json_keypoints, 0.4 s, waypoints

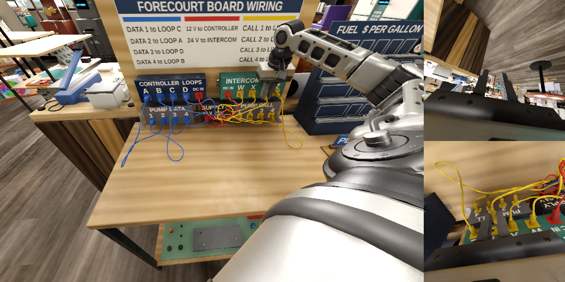R 398 -574 193, 17 -12 -98, 58 82 0, 12. L 445 329 242, 65 0 -76, 0 100 0, 27. Base. Head -40 43. Camera 104 -53 472, 56 -47 -68, -64 -77 0
{"right": {"points": [377.5, -559.0, 310.1, 388.4, -587.0, 192.8, 407.1, -560.5, 192.7]}, "left": {"points": [368.0, 329.1, 333.6, 445.4, 352.5, 241.9, 445.3, 305.7, 241.9]}, "base": [0.0, 0.0, 0.000], "head": [-0.696, 0.751]}

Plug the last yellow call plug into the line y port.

{"right": {"points": [375.5, -571.1, 305.6, 389.2, -593.4, 188.1, 400.8, -576.9, 188.0]}, "left": {"points": [367.9, 329.2, 333.9, 445.4, 352.5, 242.2, 445.3, 305.8, 242.2]}, "base": [0.1, 0.0, 0.000], "head": [-0.694, 0.751]}
